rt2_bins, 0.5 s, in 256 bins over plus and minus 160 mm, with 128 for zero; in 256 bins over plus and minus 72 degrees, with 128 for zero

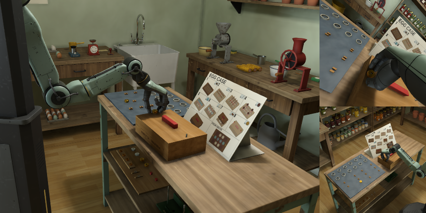R 383 -476 108, -1 0 -100, 49 -87 0, 33, tips 20 30 148, 30 82 150, 8 82 150, -13 48 80. Base. Camera -1001 -586 674, 93 6 -37, 8 -100 4

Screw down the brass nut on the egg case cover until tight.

0 128 128 128 128 128 193 180 128 128 128 128 128 128 128 128 128 128 128 128 128 128 128
